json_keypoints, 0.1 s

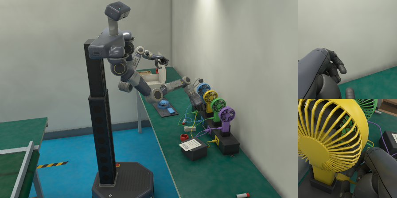R 622 -51 122, 40 9 -91, 25 -97 1, 2, tips 19 36 106, 18 59 107, 6 46 63, -10 43 56, -22 42 51. L 351 350 305, 44 -16 -88, -87 -34 -36, 17, tips 17 -25 106, 17 -70 108, 6 -44 74, -10 -41 66, -21 -39 60. Base. Camera 357 -1806 1051, -6 90 -43, 100 5 -4
{"right": {"points": [573.8, -61.8, 231.4, 618.9, -40.5, 121.7, 624.4, -61.4, 122.0], "thumb": [19.0, 35.6, 106.5], "index": [18.3, 58.7, 107.3], "middle": [6.4, 45.5, 62.5], "ring": [-10.4, 43.1, 55.7], "little": [-22.4, 41.5, 50.6]}, "left": {"points": [298.1, 369.3, 410.9, 334.5, 343.3, 298.0, 366.5, 356.1, 311.5], "thumb": [16.6, -24.5, 106.3], "index": [16.9, -69.5, 107.5], "middle": [6.5, -43.5, 74.3], "ring": [-9.7, -40.5, 66.5], "little": [-21.1, -38.9, 59.8]}, "base": [0.0, 0.0, 0.000]}

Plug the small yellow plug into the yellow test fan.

{"right": {"points": [577.3, -62.0, 231.7, 622.4, -41.2, 122.0, 627.6, -60.5, 122.3], "thumb": [22.5, 60.1, 89.0], "index": [23.8, 36.2, 89.8], "middle": [6.4, 45.5, 62.4], "ring": [-10.5, 43.3, 55.5], "little": [-22.0, 41.5, 50.5]}, "left": {"points": [298.6, 369.5, 410.8, 335.0, 343.6, 297.9, 366.9, 356.2, 311.2], "thumb": [16.8, -24.6, 106.3], "index": [16.8, -69.8, 108.0], "middle": [6.5, -43.8, 74.2], "ring": [-9.8, -40.2, 65.8], "little": [-21.3, -39.3, 59.5]}, "base": [0.0, -0.2, 0.000]}
